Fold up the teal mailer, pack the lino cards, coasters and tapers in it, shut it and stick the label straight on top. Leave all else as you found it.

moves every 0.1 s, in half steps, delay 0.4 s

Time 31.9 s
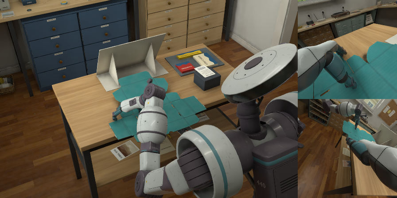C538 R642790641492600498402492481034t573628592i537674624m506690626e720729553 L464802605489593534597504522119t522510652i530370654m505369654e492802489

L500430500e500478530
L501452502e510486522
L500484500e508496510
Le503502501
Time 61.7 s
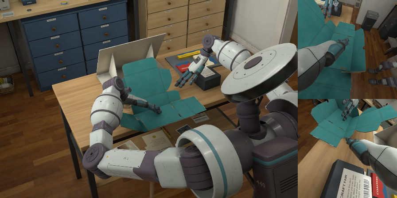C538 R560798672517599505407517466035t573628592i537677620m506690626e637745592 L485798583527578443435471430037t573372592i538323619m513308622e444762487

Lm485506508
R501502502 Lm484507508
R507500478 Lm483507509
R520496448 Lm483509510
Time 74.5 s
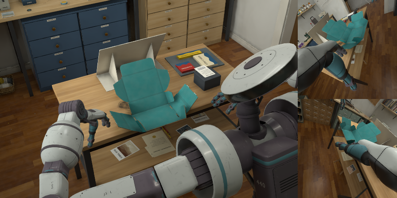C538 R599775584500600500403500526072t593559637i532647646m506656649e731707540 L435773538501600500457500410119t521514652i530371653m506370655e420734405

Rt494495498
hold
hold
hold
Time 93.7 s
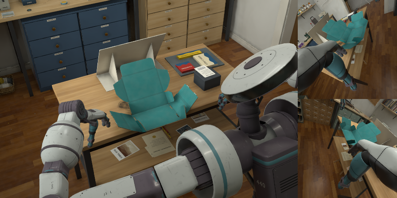C538 R599775584500600500403500526119t521486651i530630653m506630654e731707540 L435773538501600500457500410119t521514652i530371653m506370655e420734405

R424498506513534512500t500511500i500490500m500489500e451600541
R424496506513534512500t500510500i500489500m500489500e439610543
R422498506513532512500t500510500i500489500m500489500
R422498508513532512500t500510500i500489500m500489500
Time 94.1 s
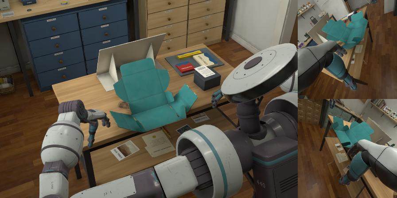C538 R585775585493600507411491545097t522501654i530617655m506620655e725724547 L435773539500600500457500410119t521514652i530371653m506370655e420734405

R422498506513534512500t500509500i500489500m500489500
R424498506513534512500t500509500i500489500m500489500
R424498506513532512500t500508500i500489500m500489500
R422498506515534512500t500509500i500489500m500489500e373598524
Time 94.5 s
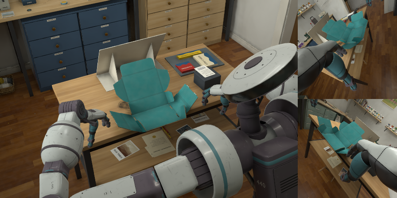C538 R569775587487598517426479564070t521514654i530603655m506606655e709749556 L435773538500600500457500410119t521514652i530371653m506370655e420734405

R422498506515534512500t500509500i500489500m500489500
R422500502512532511500t500510500i500489500m500489500
R426512488509522507500t500510500i500494500m500489500
R428526470505512502500t500510500i500494500m500494500e403552496
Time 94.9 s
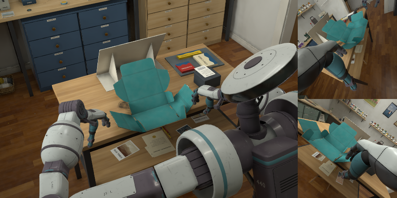C538 R553774589483594528446467578046t521524654i530589655m506592655e685772561 L435773538500600500457500410119t521514652i530371653m506370655e420734405

R433536460t500504500m500495500e421542492
R437540459t500504500e431540486
R447554464t500503499i500497499m500497499e452538479
R458562472t500502500i500499500m500499500e474532475
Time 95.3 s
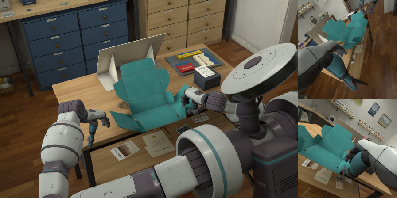C538 R537777587483592536461460583023t521536654i530579655m506579655e661786561 L435773539500600500457500410119t521514652i530371653m506370655e420734405

R474550492t500501500e493518481
R485534512i500501500e504506492
R492528520
R491528522
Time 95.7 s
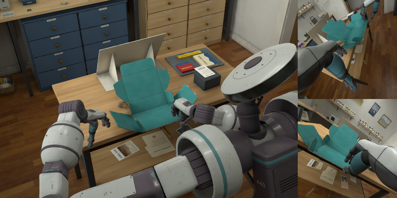C538 R525788579484592537462460583015t522540653i530575654m506576654e650794557 L435773538500600500457500410119t521514652i530371653m506370655e420734405

R488526527
R487526528
R492516520
R496506508501500502500
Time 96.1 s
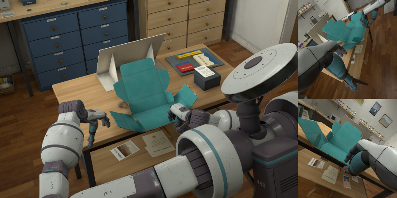C538 R523794582484592537462460583016t522540654i530576654m506576655e650795556 L435773539500600500457500410119t521514652i530371653m506370655e420734405

hold
hold
hold
hold
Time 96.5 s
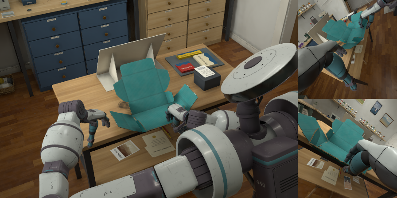C538 R521798587483592537462460583016t522540654i530576654m506576655e650795556 L435773539501600500457500410119t521514652i530371653m506370655e420734405

R502498499
R501496497
hold
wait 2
Rt500505499i500497500m500496499
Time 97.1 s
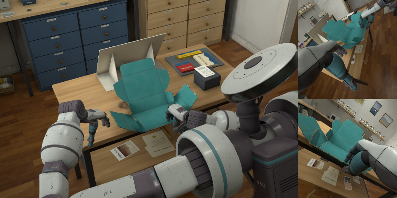C538 R521798586483591537462459583016t522540654i530576654m506576655e650795555 L435773539501600500457500410119t521514652i530371653m506370655e420734405

Rt500506499i500496500m500494499
Rt500505500i500496500m500495500
Rt500504500i500495500m500496500
Rt500503500i500495500m500496500
Rt500504500i500495500m500495500
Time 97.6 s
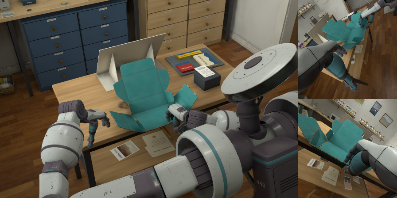C538 R521798586483591537462459583010t522543653i530574654m506573654e650795555 L435773539501600500457500410119t521514652i530371653m506370655e420734405

Rt499500500i500499500m500499500
Rt501509497i500495498m500498498
Rt502519493i499489495m501495497
Rt503525490i499484493m501492496
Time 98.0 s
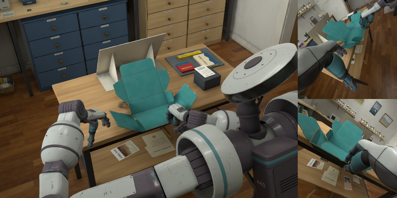C538 R521798586483591537462459583003t522546653i530569655m506569655e650795555 L435773538501600500457500410119t521514652i530371653m506370655e420734405

hold
Rm500492496
hold
hold
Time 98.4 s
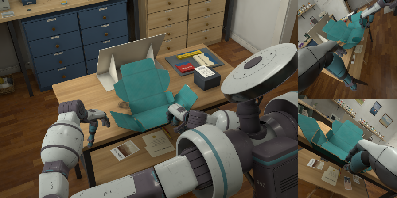C538 R521798586483591537462459583000t522549652i529568654m506568654e650795555 L435773538501600500457500410119t521514652i530371653m506370655e420734405

R491500505 L487502530498492488500
R481500511e484496510 L475504562498482475500
R476502515e479496514 L468510579496478472500
R474504518 L468510579496478472500
R477502514500498500500 L472508576496478472500e506538572
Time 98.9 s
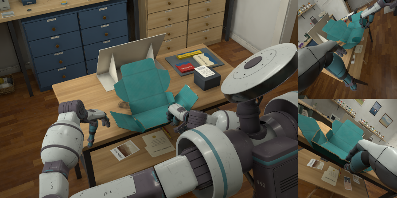C538 R521797586483591537462459583000t522549652i529568654m505568654e650795555 L435773539501600500458500409119t521514652i530371653m506370655e420736407

R479500514 L473504573498478471500e508530571
R479500512 L471504574499478473500
R477500512 L472508576497478473500
R476502515 L472510576496478472500
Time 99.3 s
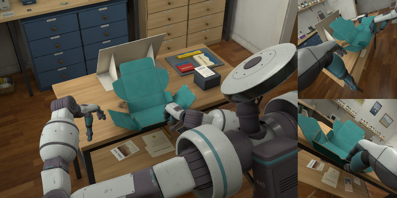C538 R515798589483591537462459583000t522550652i529568654m505568654e645795558 L429774555523597499473505404119t521514652i530371653m506370655e421746424

R476500515500498500500 L471510574498476471500
R477500514 L471510574499476473500
R477500514 L471510574497478473500
R477500514 L471508574497478473500
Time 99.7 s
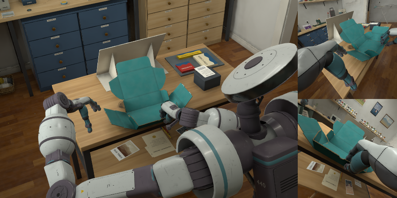C538 R511798592483591537461459583000t522550652i529568654m505568654e641794558 L424775571543590502490507401119t521514652i530371653m506370655e424752440

R477500514498498501500 L473510573499476473500e516504564
R477500512 L473510573499476473500
R477500514e482494510 L472510571497476473500
R477500514e482492509 L473510573497476473500
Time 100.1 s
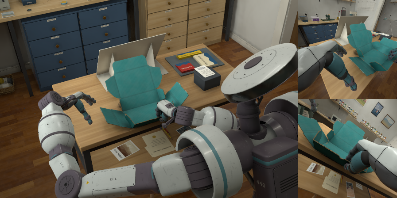C538 R506798595483591537461459582000t522550652i529568654m505568654e636794559 L418776587561579508507505400119t521514652i530371653m506370655e428756456

R479502514e483494506 L473510569498478475500
R487500507 L484504544498486484500
R496500501
hold
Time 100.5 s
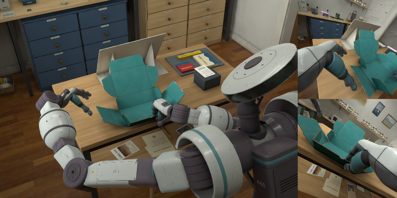C538 R501797598482591536460459582000t522550652i529568654m505568654e632793561 L413777603574565518524499403119t521514652i530371653m506370655e432755471

hold
Rt502521491i500484493m501493497
hold
R501502502
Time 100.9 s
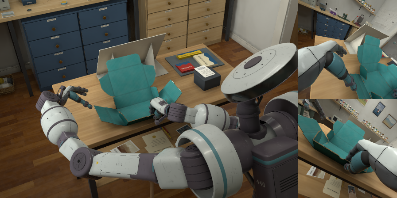C538 R499798599482591536460460582000t522550652i529568654m505568654e630793561 L410778611579557523531495405119t521514652i530371653m506370655e434754477

hold
hold
hold
hold
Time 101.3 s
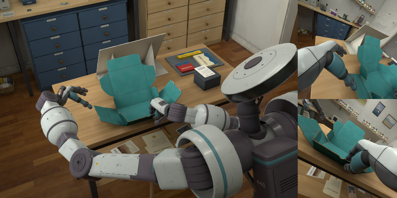C538 R499798599482591536460460582000t522549652i530568654m506567654e630793561 L410778610579557524532495405119t521514652i530371653m506370655e434754477

R500504500
hold
R500502500
hold
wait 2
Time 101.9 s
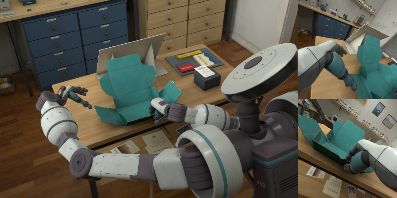C538 R499798599482591536460459582000t522549652i531568654m506567654e631793561 L410778610579557524532496405119t521514652i530371653m506370655e434754477

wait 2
L496530512496502499500
L493558524492504496500
R499504503 L498570530492506494500
L504562530495506498500
L528546531504502505500
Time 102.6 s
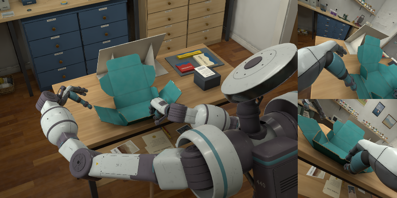C538 R499798599482591537460459582000t522549652i531568654m506568654e631793561 L409779611579557523531495405119t521514652i530371653m506370655e435754479

L549526530512496509500
L548504523498494501500
L541484520480492490500
R501502502 L537474521469492485500
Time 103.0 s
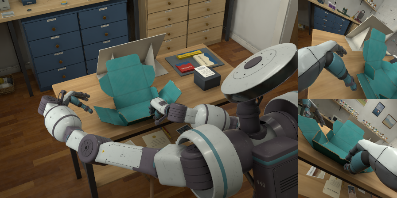C538 R499798599482591536460459582000t522549652i531567654m506567654e630793561 L411792617581556519528492404119t521514652i530371653m506370655e442752493

L537480521467494484500
L540480522469498485500e508462533
L547478524473500484500
L556482527478508485500t501500500
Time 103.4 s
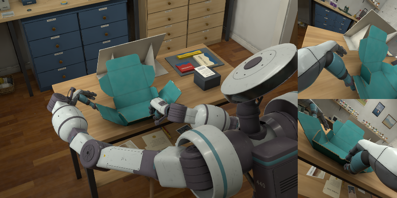C538 R499798599482591537460459582000t522549652i531567654m506568654e630793561 L421790622582554517532481407119t521514652i530371653m506370655e442754491

R499502503497500499500 L565484528485514486500
R496500508487500494500 L555484510499516496500
R496496514475500490500 L535486485513514506500
R493496515470498487500 L518486468521508512500
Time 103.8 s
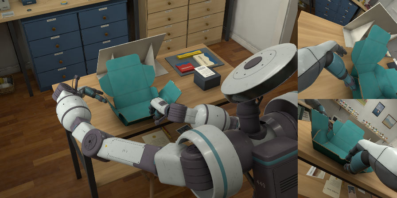C538 R499798599482591537460459582000t522549652i531567654m506568654e631793561 L431786626589546506527459413119t521514652i530371653m505370655e445747501

R490496514468498486500 L515484463526502512500t501500500
R491496516468500486500 L518482460526500512500
R491498518468500486500e457474522 L522482454526498512500e465546402
R491498518468500486500e459472521 L523484452522498509500e471538404
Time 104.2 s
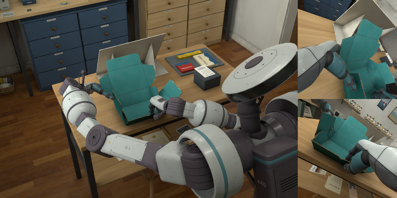C538 R498797601488597523458474587000t522549652i531567654m506567654e626790564 L440783625588548500520465409119t521514652i530371653m506370655e445751497

R493500517468500486500e457474517 L522488448519498506500t501501499e478534412
R491502516468500486500e456478513 L523492450516498503500t501502499e483530421
R491502516470500487500e458478513 L521494452511500502500t501503498
R495502510480500492500 L515498469t500505498
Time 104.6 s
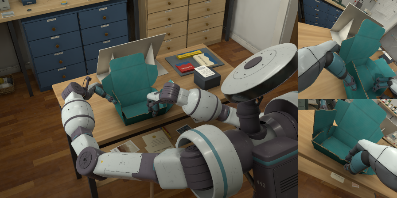C538 R497796603498600500457499590000t522549652i531567654m506567653e617785568 L444779616582556510523483404119t521514652i530370653m506370655e438761477

R498502505 Lt500505498
L503500501499500498500t500503499
L501500502t500500499i500503501
Li500504501
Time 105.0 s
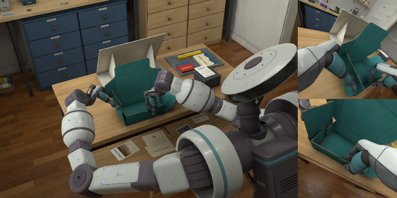C538 R496796604507598481457520588000t522548652i531567654m506567653e609781570 L448778606580557516524492403119t522517650i530370653m506370655e435765463

Lt501500500i499505501
Li499506502
Lt501499501i499508503
L502500499t501498501i500509503
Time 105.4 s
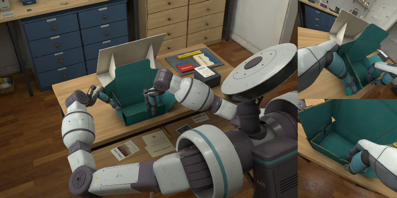C538 R496796605507598480457521588000t522548652i531567654m506567653e609781570 L448778607581557515524492403119t521520648i530371653m506370655e435765463

Li500506501
hold
Li501501500
hold
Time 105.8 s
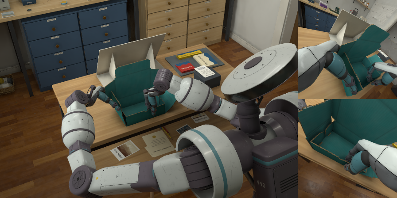C538 R496796605507598480457521588000t522548652i531566654m506567653e609781570 L448778607581557516524492403119t521520648i529375655m506370655e435765463

Li501502501
L500500500500492500500t500499500i501503501
L503500501500478500500i501505501
L504500501498468501500i501503500
L508502504500464500500i500503501
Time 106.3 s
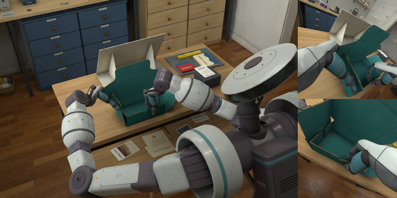C538 R496796605507598480457521588000t522548652i531566654m506567653e609781570 L448778606581557515524492403119t521519648i529376655m506370655e435765463

L507502508501462504500i500501500
L509506514502464506500i499503501
L508502516505464507500i499498500
L510508516505464507500i500496499
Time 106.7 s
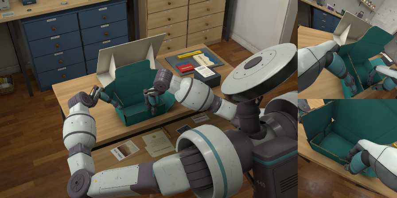C538 R496796605507598480457521588000t522548652i531566654m506567653e609781570 L449777607577557528540491409119t521520648i530380656m506370655e433766455

Rt503523492 L508508516508464510500
L504510518508466512500i500497499
L504514518511466513500i500499500e535552504
L502516516512468515500e547562507
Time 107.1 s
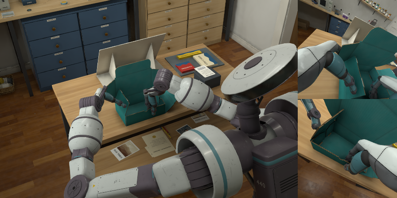C538 R496796605507598480457521588000t522548652i531567654m506567653e609781570 L449778611565559548562494422119t520521647i530379656m506370655e433767450

L500516517514468516500i500500499e558572509
L497518516517470519500
L496522514522474520500i500499499
L494522513524480521500i499503501
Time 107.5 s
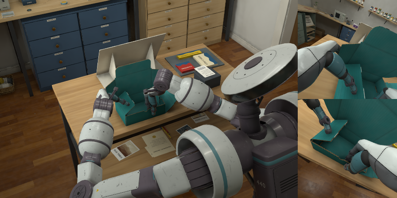C538 R496796605507598480457520588000t522549653i531567654m506567654e609781570 L449780614547560565579504439119t521521647i530376655m506370655e439777451

L495520510521486516500i499505502
L498514507512492509500t498498501i499506502
Li500505502
Lt497498501
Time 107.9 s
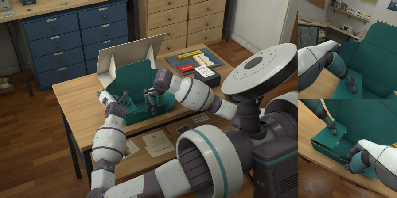C538 R496796605507598480457520588000t522549653i531567654m506567654e609781570 L447782617526555579587521456119t522520648i530376654m505370655e452791452

L499506503501498502500i501500500
Li501498499
Lt497499500i501495498
Li501491497
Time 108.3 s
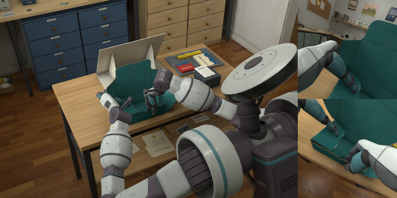C538 R496796605507598481457520588000t522549653i531567654m506567654e609781570 L446783619520551584588529462119t522520648i529381656m506370655e457795452

Rt501512496i499492497m500497498 L500510500499496496500t499491504i500490497m500503500
Rt500501500i500499500m500499500 L499518498497492484500t500487505i500491498m500507500e514512504
Rt500499500i500501500m500501500 L501524496496488476500t500484504i500492498m500510500e522516507
L501524496496486472500t500485502m500511500e529520509
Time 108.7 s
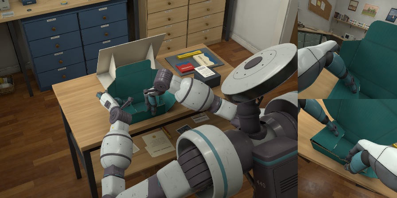C538 R496796605507598481457520588000t522549653i531567654m506567654e609781570 L446783619519550584588529463119t521519648i530383657m506370655e457796452

Rt500500499i500501500m500501500 L502520493496482476500m500511500e534522513
Rt500500499i500501500m500502500 L503514490490478484500m500511500
R503478503t500496500i500505500m500506500 L505508490487474492500t497497498m500511500
R510436505t500491500i500511500m500510500 L507504489486472496500t497494499m500511500
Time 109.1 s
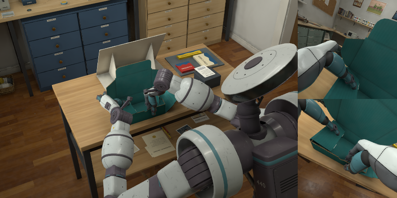C538 R496796605507598480457521588002t522546653i531568654m506568654e609781570 L447786618521549585593516468111t522507653i530373654m506378655e461799453

R531414510t500487500i500514500m500512500 L511502488485472499500t497491500m500511500
R558426514t500487500i499513500m500512500 L511502488485470499500t498489500m500511500
R580448516t499488501i499511501m500511501 L512502492482470498500t498488500m500505500e534506548
R593458518t500489501i499511501m500511501 L514502493482470498500t498490500m500505500
